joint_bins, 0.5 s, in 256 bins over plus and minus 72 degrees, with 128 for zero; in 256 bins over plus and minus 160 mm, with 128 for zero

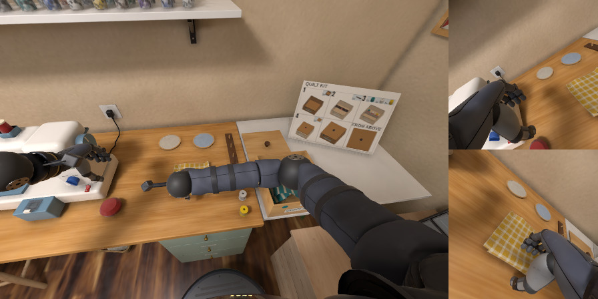R joints 60 5 -92 94 25 -90 94, 475 83 60, -3 0 -100, 100 -6 -3, 60, tips 15 9 124, 21 84 125, 4 84 125, -13 85 122, -28 87 109. L joints 33 83 -39 126 53 -51 53, 489 324 226, 13 -14 -98, -99 1 -14, 54, tips 15 -12 125, 21 -81 125, 4 -81 125, -13 -82 122, -28 -84 109. Torso joints 697. Base. Head -8 48. Camera 128 -11 657, 66 -9 -74, -14 -99 0

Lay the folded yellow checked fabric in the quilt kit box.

121 128 121 127 120 132 134 161 128 128 128 128 128 128 128 128 128 128 128 128 128 128 128 128 128 128 128 128 128 128 144 128 128 128 128 128 128 128 128 128 128 128 128 128 128 128 129 128 128 128 128 128
